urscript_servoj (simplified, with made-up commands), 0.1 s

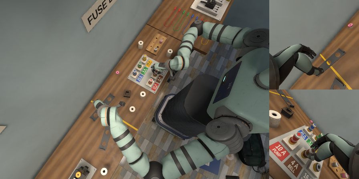R joints 66 31 -69 119 67 -117 127, 420 2 76, 2 2 -100, 99 10 2, 19, tips 12 24 105, 18 55 106, 3 55 105. L joints 43 69 -25 94 85 -78 44, 570 375 149, 0 0 -100, -99 10 0, 45, tips 12 -11 104, 18 -69 105, 3 -68 105. Torso joints 251. Base. Camera 370 397 860, 14 -27 -95, -86 -51 2
right: servoj([1.1464, 0.5347, -1.2125, 2.0835, 1.1658, -2.0487, 2.2119])
right: rq_move(195)
right: set_thumb([0.012, 0.024, 0.105])
right: set_index([0.018, 0.055, 0.106])
right: set_middle([0.003, 0.055, 0.105])
left: servoj([0.7503, 1.2013, -0.4378, 1.6473, 1.4850, -1.3608, 0.7633])
left: rq_move(111)
left: set_thumb([0.012, -0.011, 0.104])
left: set_index([0.018, -0.069, 0.105])
left: set_middle([0.003, -0.068, 0.105])
set_torso([0.251])
set_base([0.000, 0.000, 0.0000])

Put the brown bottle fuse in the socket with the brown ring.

right: servoj([1.1509, 0.5340, -1.2091, 2.0876, 1.1766, -2.0580, 2.2181])
right: rq_move(160)
right: set_thumb([0.012, 0.017, 0.104])
right: set_index([0.018, 0.062, 0.105])
right: set_middle([0.003, 0.061, 0.105])
left: servoj([0.7498, 1.2021, -0.4373, 1.6484, 1.4852, -1.3607, 0.7636])
left: rq_move(109)
left: set_thumb([0.012, -0.010, 0.104])
left: set_middle([0.003, -0.069, 0.105])
set_base([0.000, 0.000, -0.0004])
